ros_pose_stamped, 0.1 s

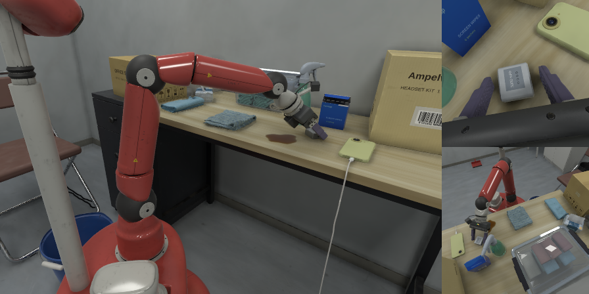R 119 -570 770, 8 -73 -67, -99 -11 0, 70. Camera -624 -144 1062, 90 -14 -41, -15 -99 2
pose: {position: {x: 0.1189, y: -0.5702, z: 0.7699}, orientation: {x: 0.681, y: -0.611, z: 0.301, w: 0.269}}
gripper: {position: 0.0701}

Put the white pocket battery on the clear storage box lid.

pose: {position: {x: 0.1189, y: -0.5698, z: 0.7702}, orientation: {x: 0.681, y: -0.611, z: 0.301, w: 0.269}}
gripper: {position: 0.0301}
